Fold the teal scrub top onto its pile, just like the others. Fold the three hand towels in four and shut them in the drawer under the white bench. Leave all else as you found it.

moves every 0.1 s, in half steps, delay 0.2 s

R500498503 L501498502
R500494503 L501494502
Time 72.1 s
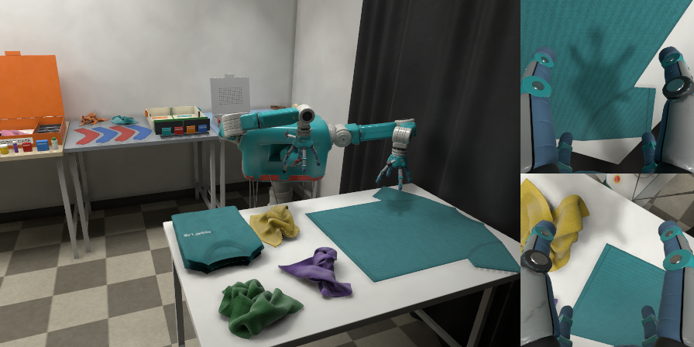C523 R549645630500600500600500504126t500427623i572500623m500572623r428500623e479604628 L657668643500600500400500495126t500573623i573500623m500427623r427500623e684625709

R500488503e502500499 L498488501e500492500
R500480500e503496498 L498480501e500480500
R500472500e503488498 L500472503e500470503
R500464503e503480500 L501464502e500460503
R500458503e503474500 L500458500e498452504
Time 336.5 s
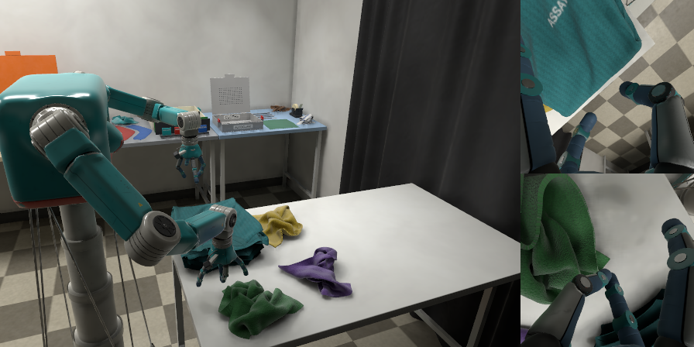C523 R479687491500600500463500593000t500497624i576500621m500504627r424500622e446614429 L439646594500600500407500463039t500527623i595500610m500474623r406500611e389596646

R500490500t500502498i514500491m500497496r487500491
Rt500504497i508500495m500493495r493500495
R498496499t500503498m500494496
Rt500503498m500493496
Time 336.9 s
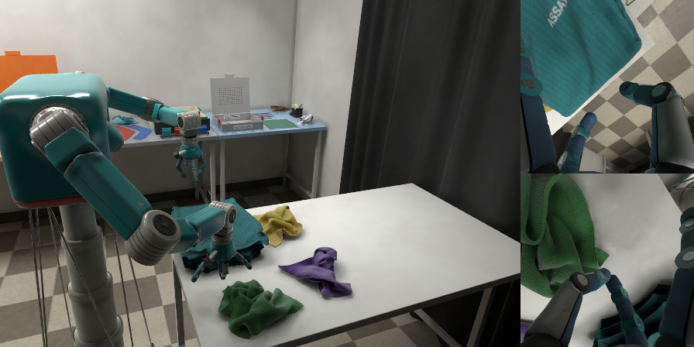C523 R479685491500600500463500593000t500496623i592500612m500506625r408500612e447613429 L439646594500600500407500463039t500527623i595500610m500474623r406500611e389596646

R498498499t500503498r501500501
Rt500504498m500492496r502500501
hold
Rt500503498i499500501r502500501
Rm500493496r503500502
R498498499
hold
Rr502500501
R498498499t500501499m500495497r501500501
R499502497498500499500t500492501i501500499m500505499r497500498
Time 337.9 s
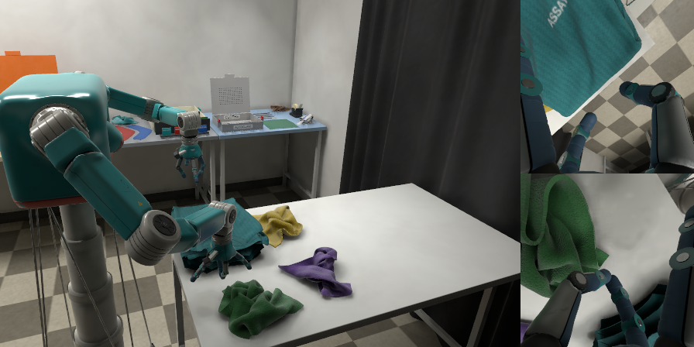C523 R478686490500600500463500593000t500496623i591500613m500506624r413500616e447613429 L439646594500600500407500463039t500527623i595500610m500474623r406500611e389596646

R501504498496500499500t500482501i504500497m500520500r493500495
R503504499496500499500t500475501i503500497m500524500r492500493
R503504499496500499500t500477500m500524500r493500494
R501504498496500499500t500486499i503500497
R501504498496502499500m500508499r498500499
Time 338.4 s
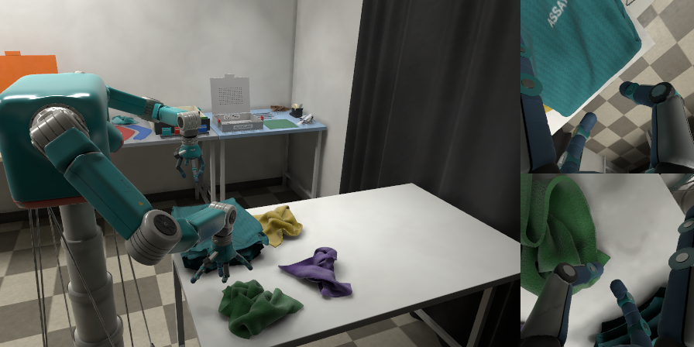C523 R479687490501600497463503593032t500477624i592500612m500522624r407500611e447614430 L439646594500600500407500463039t500527623i595500610m500474623r406500611e389596646

R503504497497502497500i504500497m500503500
R503504497497500497500
R501506498496500499500t500501500
R501506498496500499500i503500497m500499500
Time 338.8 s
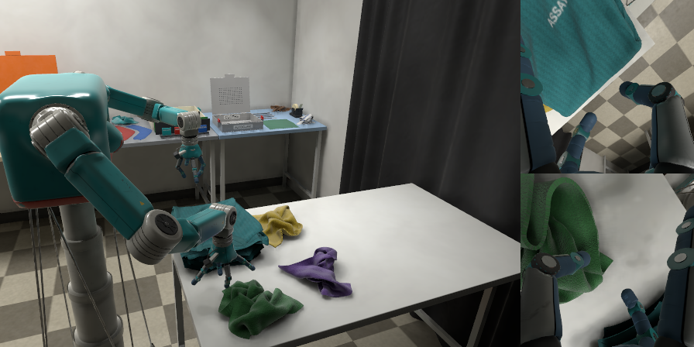C523 R480688490502600495464506593052t500467623i592500612m500533623r403500608e447614431 L439646594500600500407500463039t500527623i595500610m500474623r406500611e389596646

R501504498496500499500i503500497
R503504499496500499500
R503504499496500499500i502500498
R501504496496500499500
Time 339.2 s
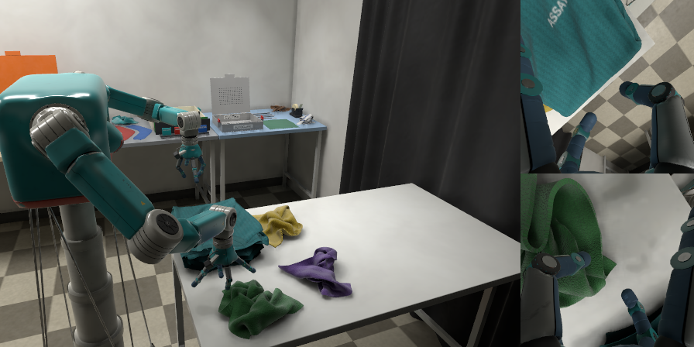C523 R480690489503600492464509593051t500468623i594500611m500533623r404500609e447615433 L439646594500600500407500463039t500527623i595500610m500474623r406500611e389596646

R501504496496500499500
R501504498497500497500i502500498
hold
R498500499500500500500i502500498
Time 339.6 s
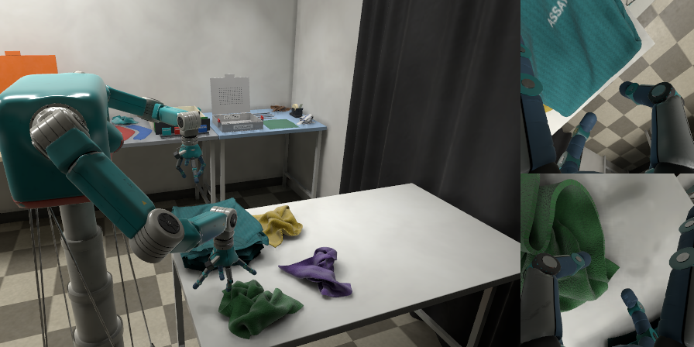C523 R481692489504599489464512592051t500468623i593500612m500532623r404500609e447615434 L439646594500600500407500463039t500527623i595500610m500474623r406500611e389596646

R498498499i502500498
hold
Ri502500498
hold
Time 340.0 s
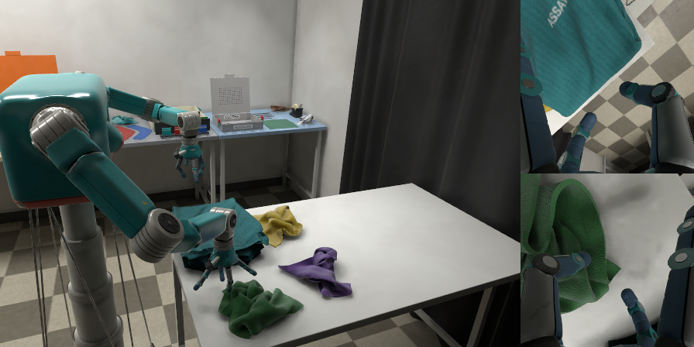C523 R481692489504599489464512592051t500468623i590500614m500532623r404500609e447615434 L439646594500600500407500463039t500527623i595500610m500474623r406500611e389596646

hold
R500496500
Ri504500497
R498496499
hold
Ri503500497
R501508498i503500497
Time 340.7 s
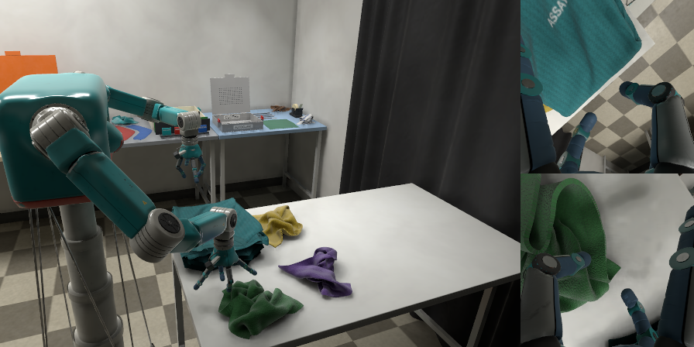C523 R481692489504599489464512592051t500468623i593500611m500532623r404500609e447615434 L439646594500600500407500463039t500527623i595500610m500474623r406500611e389596646

R501524498i503500497
R500532500i502500498
R498532499
R498522499
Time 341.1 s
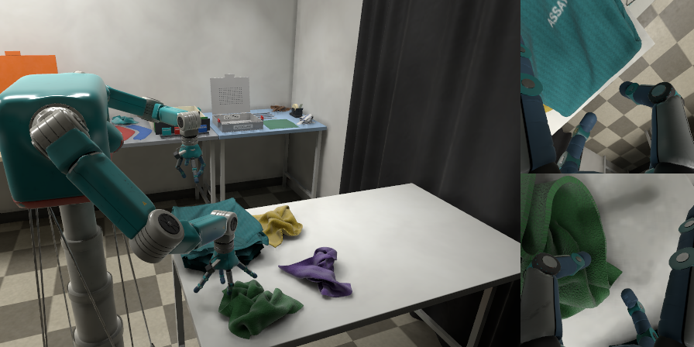C523 R481696489504599489464512592051t500468623i593500612m500532623r404500609e447617436 L439646594500600500407500463039t500527623i595500610m500474623r406500611e389596646

Ri502500498
R501502498i502500498
Ri505500496m500500501
Rt500502500m500497500
Rt500509497i503500497m500487496r502500501
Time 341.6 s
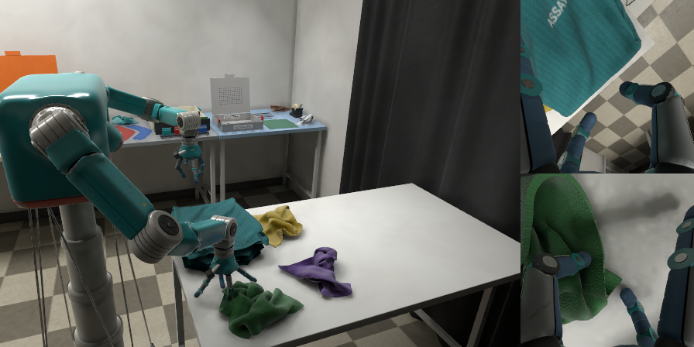C523 R481699489504599489464511592049t500468623i591500613m500530622r404500609e446618437 L439646594500600500407500463039t500527623i595500610m500474623r406500611e389596646

Rt500517494i498500501m500477491r504500504
Rt500518494i494500504m500476490r505500504
Rt500507499i493500506m500492498r505500504
Rt500497503m500505504r505500504
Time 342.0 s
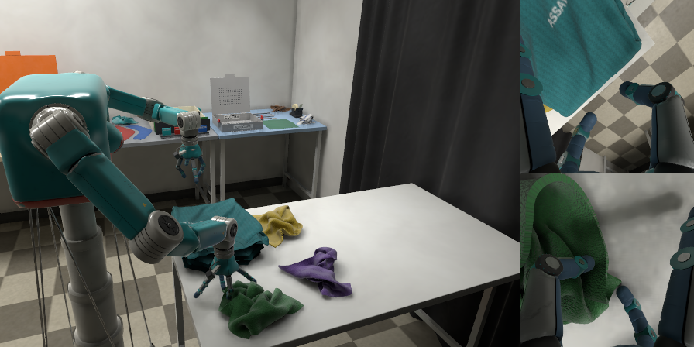C523 R481700488504599489464512592023t500480619i591500613m500516618r406500611e446618437 L439646594500600500407500463039t500527623i595500610m500474623r406500611e389596646

Rt500495504i499500501m500509507r505500504
Ri501500499
Rt500498502i505500497m500505503r501500500
Rt500497501i508500493m500506502r495500496
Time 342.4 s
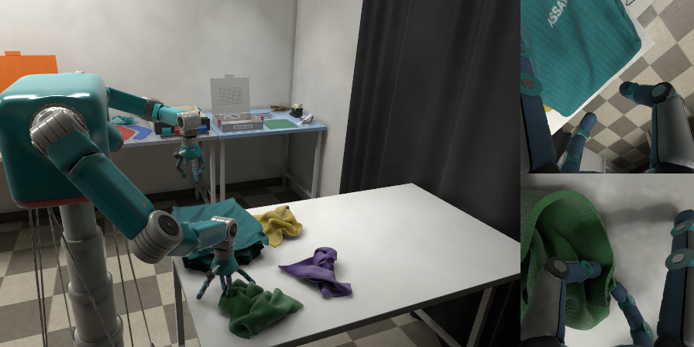C523 R481699488504599489464512592021t500481621i585500617m500515620r410500614e446618437 L439646594500600500407500463039t500527623i595500610m500474623r406500611e389596646

Rt500496502i510500492m500507502r493500494
Rt500496501r493500494
Rm500506502
Rt500501500m500501501r498500498
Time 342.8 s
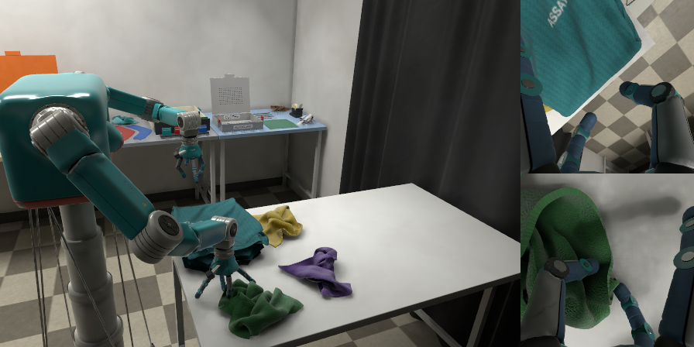C523 R481699488504599489464512592030t500477623i594500610m500520622r406500610e446618437 L439646594500600500407500463039t500527623i595500610m500474623r406500611e389596646

Rt500506498i499500501m500495498r501500501
Rt500510497i496500504m500489496r505500504
Rt500509496i495500504m500488495
Ri494500505r505500504
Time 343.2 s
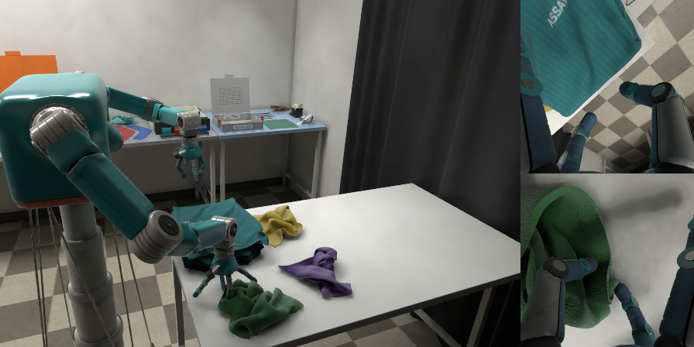C523 R481699488504599489464512592023t500481622i595500610m500517621r405500609e446618437 L439646594500600500407500463039t500527623i595500610m500474623r406500611e389596646

Rt500507497i494500505m500491496r505500504
Ri496500503r505500504
Rt500511495m500486492r506500504
Rt500512494m500484490r506500504
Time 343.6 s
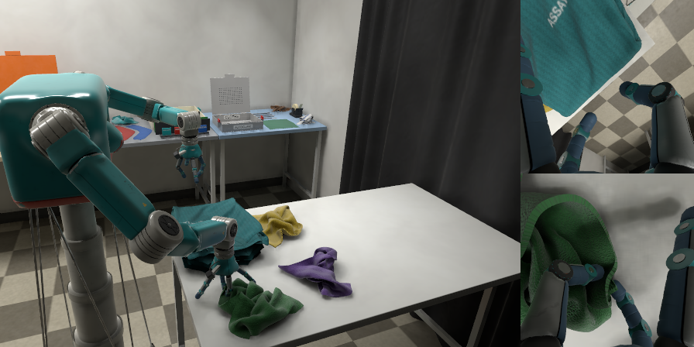C523 R481699488504599489464512592007t500488619i588500615m500508617r410500613e446618437 L439646594500600500407500463039t500527623i595500610m500474623r406500611e389596646

Rt500514492m500481487r506500504
Rt500515491i499500501m500480486r506500503
Rt500515491m500479485r506500503
Rr506500503
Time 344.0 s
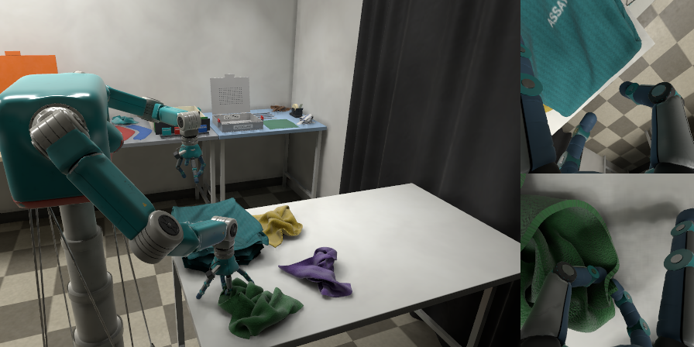C523 R481699488505599489464512592003t500490619i586500617m500507618r416500617e446618437 L439646594500600500407500463039t500527623i595500610m500474623r406500611e389596646

Rt500516490m500478484r505500503
hold
Rr505500503
Rt500517489m500477483r506500503
hold
hold
Rm500476482
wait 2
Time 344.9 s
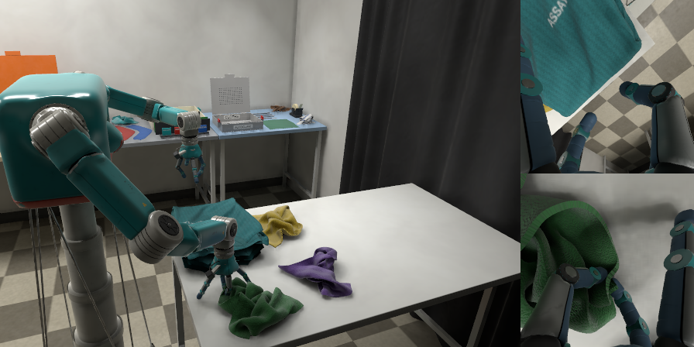C523 R481699488505599489464512592003t500491620i585500617m500507619r421500620e446618437 L439646594500600500407500463039t500527623i595500610m500474623r406500611e389596646

R499488497500504500500
R499474496500508500500m500476481
R504456495502512501500
R506442496502514501500t500518488
R506430494504518499500
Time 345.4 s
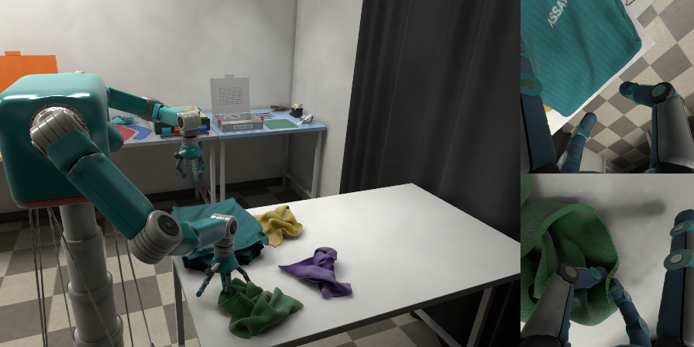C523 R482694488504599489469512594003t500491620i585500617m500507619r424500622e446616435 L439646594500600500407500463039t500527623i595500610m500474623r406500611e389596646

R507422492504522499500
R507420492504522499500
R508418494504522499500
R508418494508524496500
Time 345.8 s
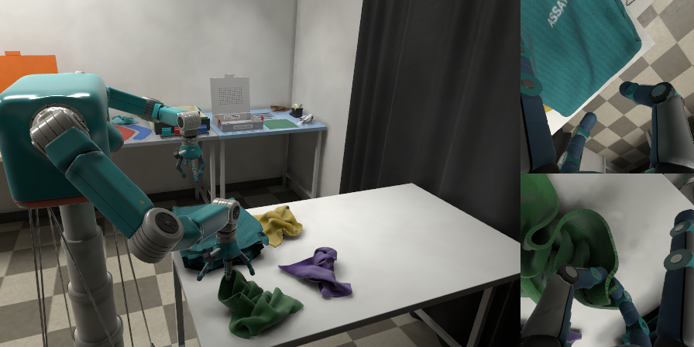C523 R483679486504600491483509598002t500491620i585500617m500507619r424500622e448611429 L439646594500600500407500463039t500527623i595500610m500474623r406500611e389596646

R508418494512526491500
R508420494512526489500
R510420495512526489500
R514420496515528488500
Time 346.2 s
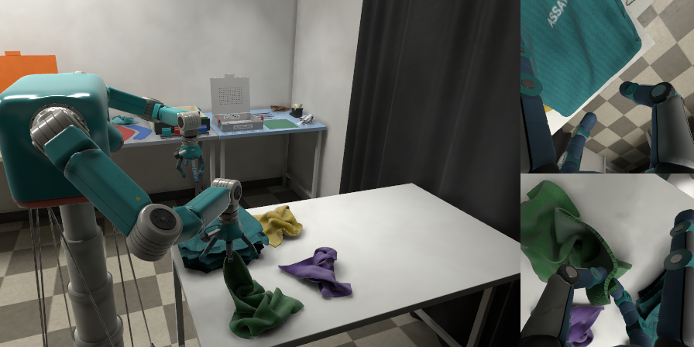C523 R486662486508600498502502600002t500491620i585500617m500507619r424500622e449606423 L439646594500600500407500463039t500527623i595500610m500474623r406500611e389596646

R514420496515528488500
R511422498514526490500
R513420498512526489500
R515420501513526488500
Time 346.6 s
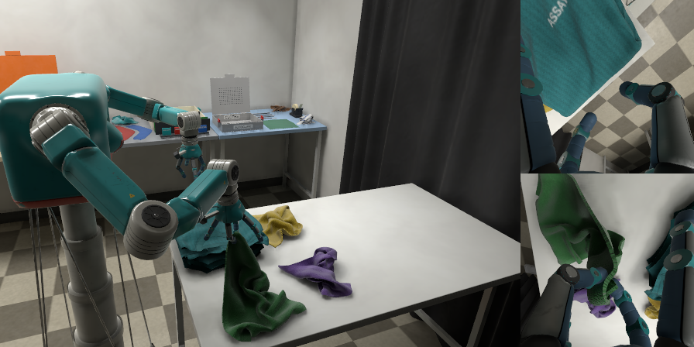C523 R489645485517598506521491597002t500491620i585500617m500507619r424500622e449601418 L439646594500600500407500463039t500527623i595500610m500474623r406500611e389596646

R515420501515526488500
R515420501514526490500
R513420500512526489500
R511420504515526488500
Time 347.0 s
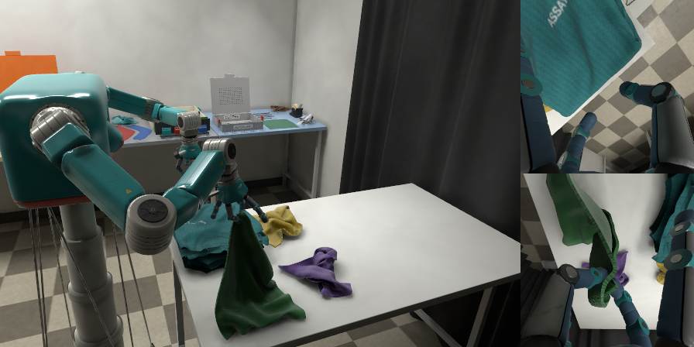C523 R492628486527596511538479590002t500491620i585500617m500507619r424500622e450596416 L439646594500600500407500463039t500527623i595500610m500474623r406500611e389596646

R511420504515526488500
R511420506517522487500
R511420506517520487500
R507420509519518488500
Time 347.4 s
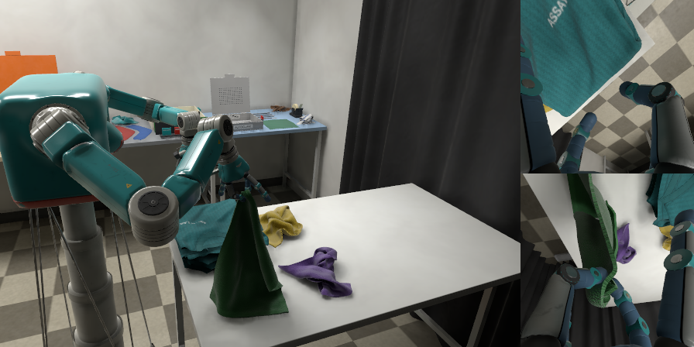C523 R495611487538591516551465579002t500491620i585500617m500507619r425500622e453592416 L439646594500600500407500463039t500527623i595500610m500474623r406500611e389596646

R507420511519516488500e512472502
R508420513518516485500e515456501
R507420515518518485500e515452499
R504422518519518488500e516466508
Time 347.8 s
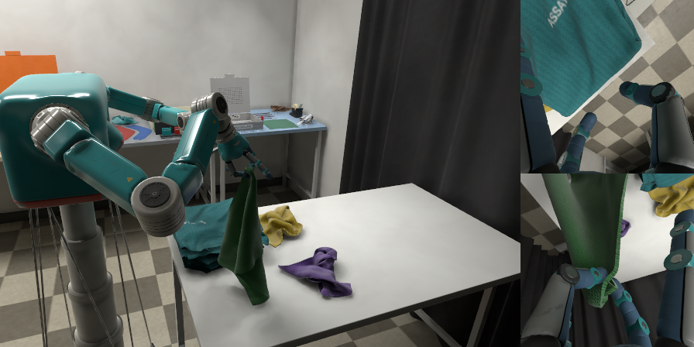C523 R498594489549584522556450566002t500491620i585500617m500507619r425500622e456585417 L439645594500600500407500463039t500527623i595500610m500474623r406500611e389596646

R504424518519516488500e518478521
R505424521520516486500e518474521
R503422522520518486500e517458517
R501422526521520484500e517454517
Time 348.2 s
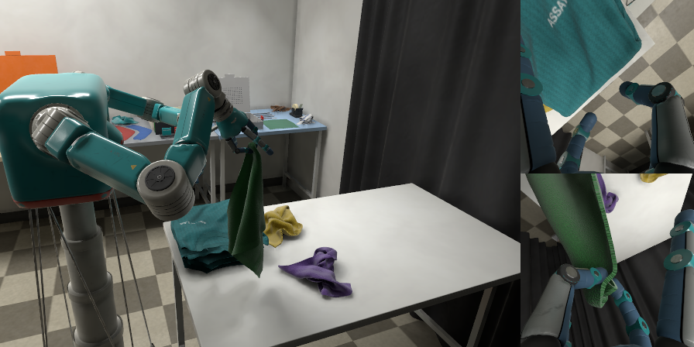C523 R500578494560576527558436550002t500491620i585500617m500507619r425500622e459578420 L439646594500600500407500463039t500527623i595500610m500474623r406500611e389596646

R501424528521518484500e519462526
R498428531518514485500e517456525
R496430535515510486500e516452527
R494432542514506486500
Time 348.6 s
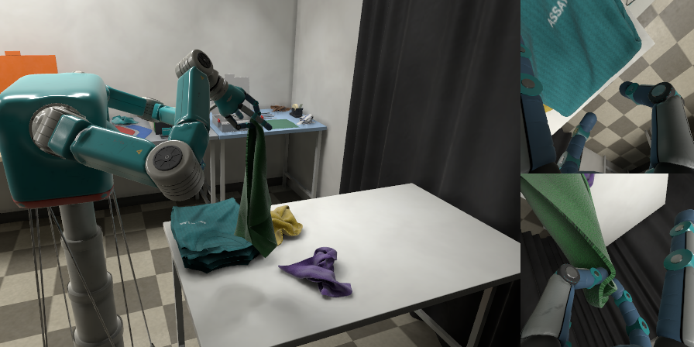C523 R500562500571564528556424532002t500492620i585500617m500507619r425500622e463569425 L439646594500600500407500463039t500527623i595500610m500474623r406500611e389595646

R490438547511502487500
R487442555508502488500e516452546
R486444557508502488500e512446544
R483448560508502488500m500475480
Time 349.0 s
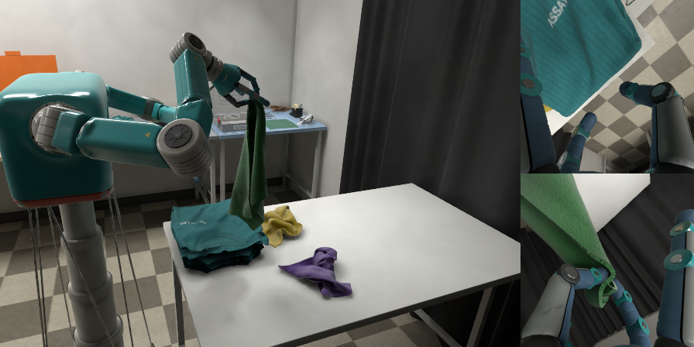C523 R499548512579554531548416523002t500492620i585500617m500507620r425500622e467559434 L439646594500600500407500463039t500527623i595500610m500474623r406500611e389595646

R481452559508502488500
R483460555508502490500
R483466549507502492500
R485474537505500493500
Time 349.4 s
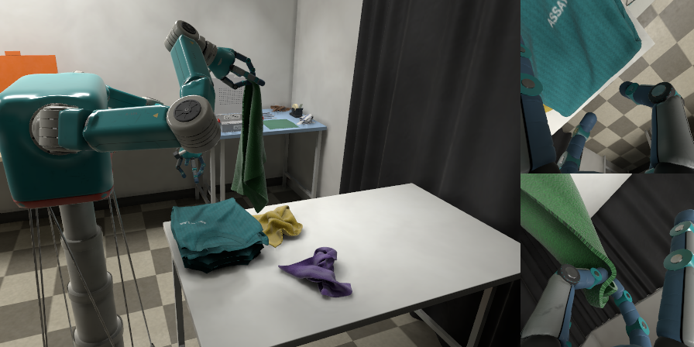C523 R496539523582546532543411518002t500492620i585500617m500507620r425500622e469552447 L439646594500600500407500463039t500527623i595500610m500474623r406500611e389596646

R489480526504500495500
R493488513
R497494503501500498500
hold
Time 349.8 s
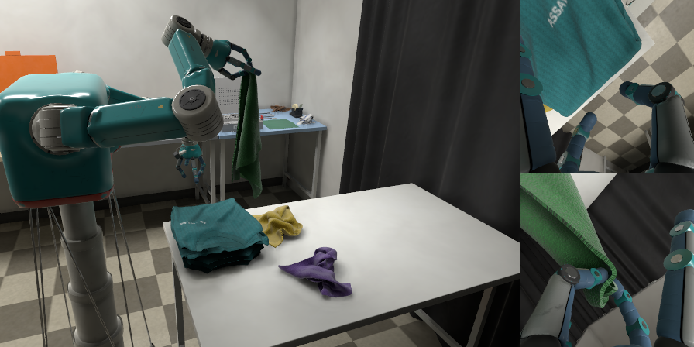C523 R494535529584543533540410515002t500492620i585500617m500507620r425500622e470549453 L439646594500600500407500463039t500527623i595500610m500474623r406500611e389596646

hold
hold
E499488
E495462
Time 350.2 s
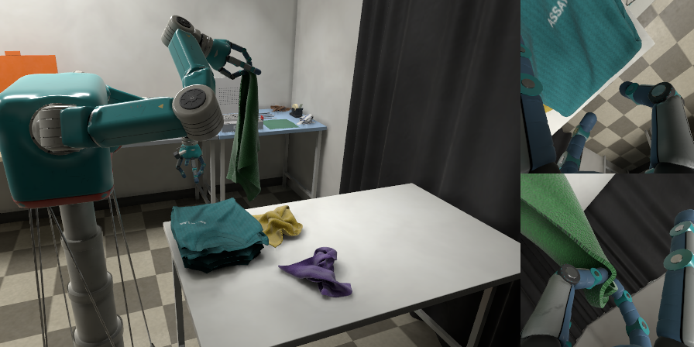C523 R494535529584542533539409516002t500492620i585500617m500507620r425500622e470549453 L439646594500600500407500463039t500527623i595500610m500474623r406500611e389596646

E490428
E486400
E484389
E486397
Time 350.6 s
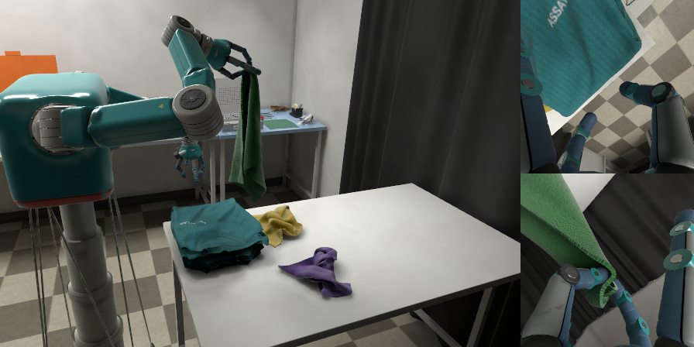C523 R494535529584542533539409516002t500492620i585500617m500507620r425500622e470549453 L439646594500600500407500463039t500527623i595500610m500474623r406500611e389596646

E490425
hold
hold
hold
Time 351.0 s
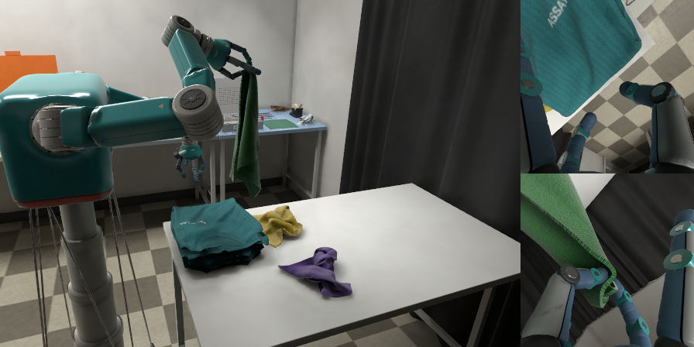C523 R494535529584542533539409516002t500492620i585500617m500507620r425500622e470549453 L439646594500600500407500463039t500527623i595500610m500474623r406500611e389596646

hold
hold
hold
hold
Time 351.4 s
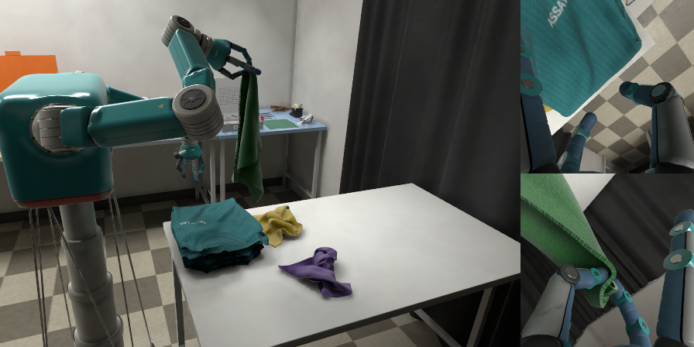C523 R494535529584542533539409516002t500492620i585500617m500507620r425500622e470549453 L439646594500600500407500463039t500527623i595500610m500474623r406500611e389596646

hold
hold
hold
hold
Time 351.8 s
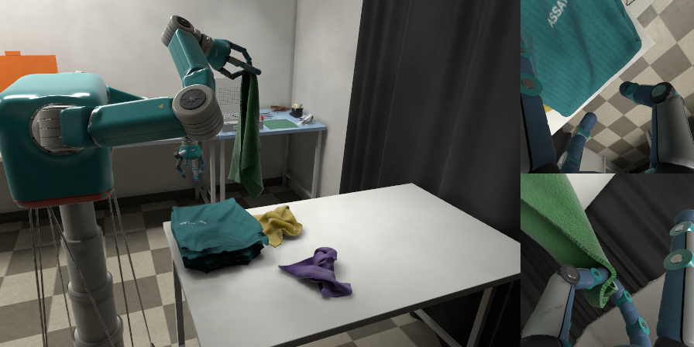C523 R494535529584542533539409516002t500492620i585500617m500507620r425500622e470549453 L439646594500600500407500463039t500527623i595500610m500474623r406500611e389596646

hold
hold
hold
hold
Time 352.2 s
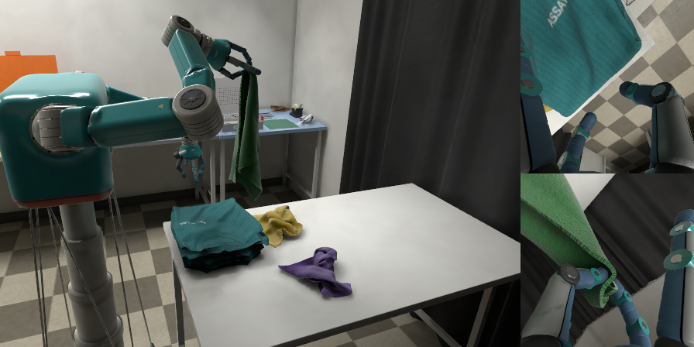C523 R494535529584542533539409516002t500492620i585500617m500507620r425500622e470549453 L439646594500600500407500463039t500527623i595500610m500474623r406500611e389596646

hold
hold
hold
hold
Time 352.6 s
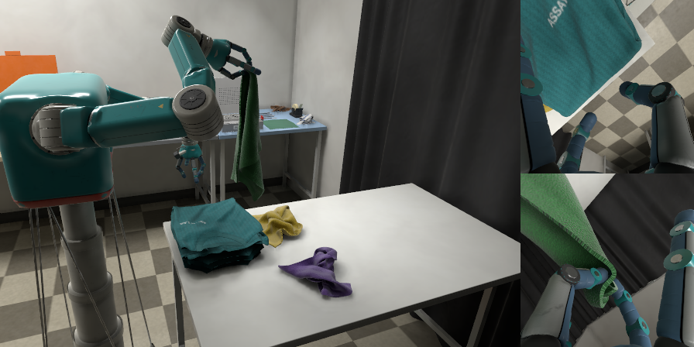C523 R494535529584542533539409516002t500492620i585500617m500507620r425500622e470549453 L439646594500600500407500463039t500527623i595500610m500474623r406500611e389596646

hold
hold
hold
hold
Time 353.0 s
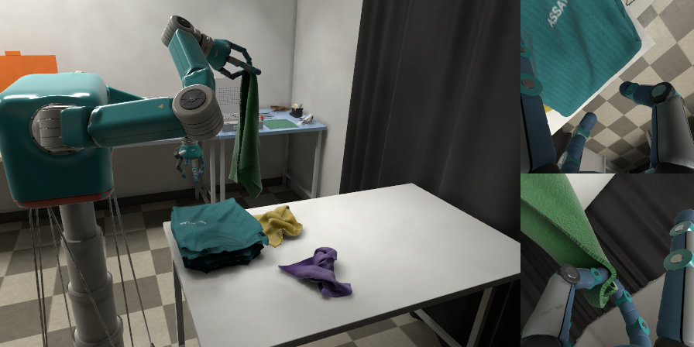C523 R494535529584542533539409516002t500492620i585500617m500507620r425500622e470549453 L439646594500600500407500463039t500527623i595500610m500474623r406500611e389596646

hold
hold
hold
hold
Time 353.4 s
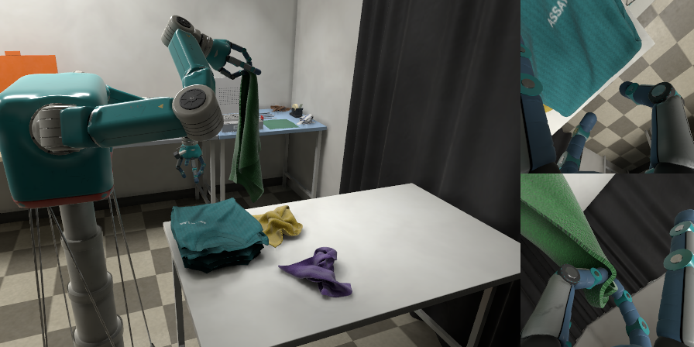C523 R494535529584542533539409516002t500492620i585500617m500507620r425500622e470549453 L439646594500600500407500463039t500527623i595500610m500474623r406500611e389596646

hold
hold
hold
hold
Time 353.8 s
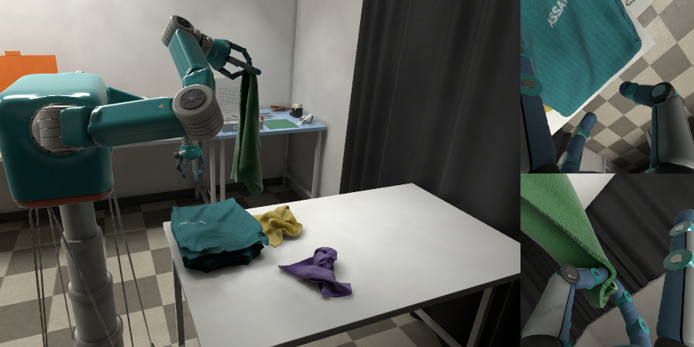C523 R494535529584542533539409516002t500492620i585500617m500507620r425500622e470549453 L439646594500600500407500463039t500527623i595500610m500474623r406500611e389596646

hold
hold
hold
hold
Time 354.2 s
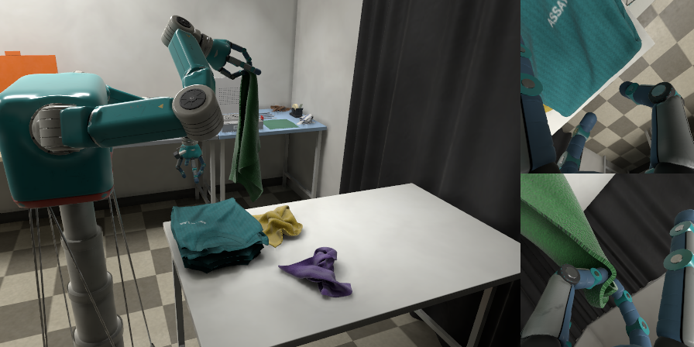C523 R494535529584542533539409516002t500492620i585500617m500507620r425500622e470549453 L439646594500600500407500463039t500527623i595500610m500474623r406500611e389596646

hold
hold
hold
hold
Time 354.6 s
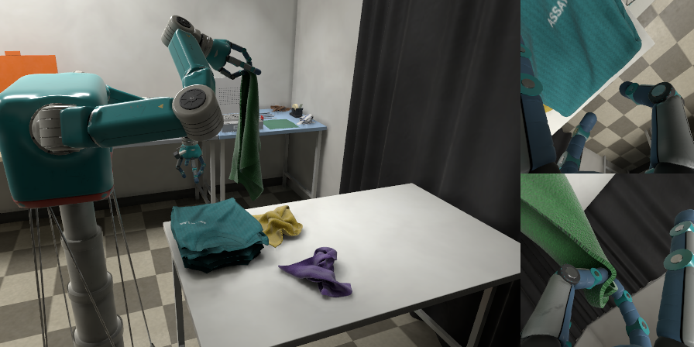C523 R494535529584542533539409516002t500492620i585500617m500507620r425500622e470549453 L439646594500600500407500463039t500527623i595500610m500474623r406500611e389596646

hold
hold
hold
hold
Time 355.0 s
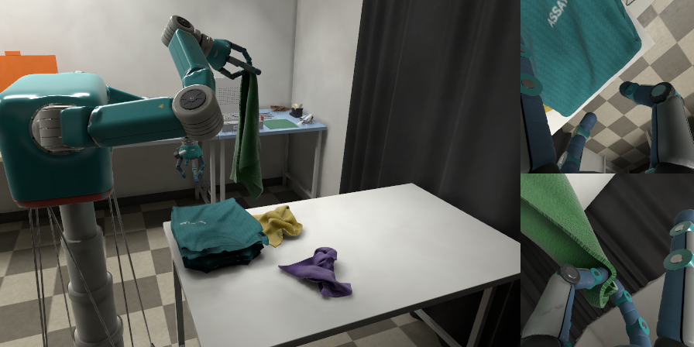C523 R494535529584542533539409516002t500492620i585500617m500507620r425500622e470549453 L439646594500600500407500463039t500527623i595500610m500474623r406500611e389596646

hold
R496498501 L498498501
B495499500
B482499500
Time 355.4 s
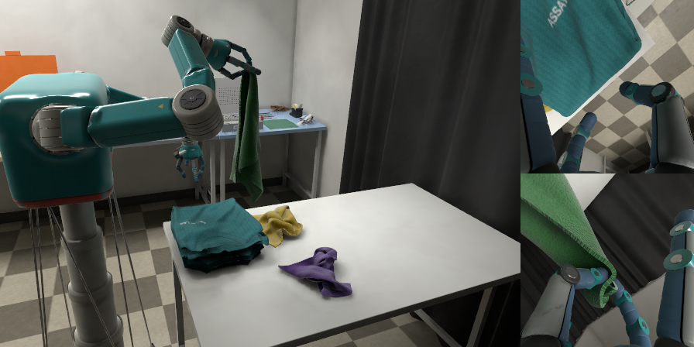C523 R494535529584542533539409516002t500492620i585500617m500507620r425500622e470549453 L439646594500600500407500463039t500527623i595500610m500474623r406500611e389596646

B467499497
L487492496 B455501490
B450501490
B451501491
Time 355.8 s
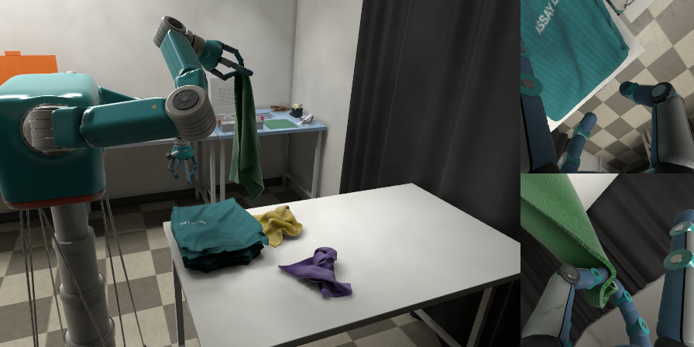C523 R479535525584542534539409516002t500492620i585500617m500507620r425500622e459549450 L423645590500600500408500462039t500527623i595500610m500474623r406500611e375596642

R507500504 B459502492
B473502492
B488502493
B496502491
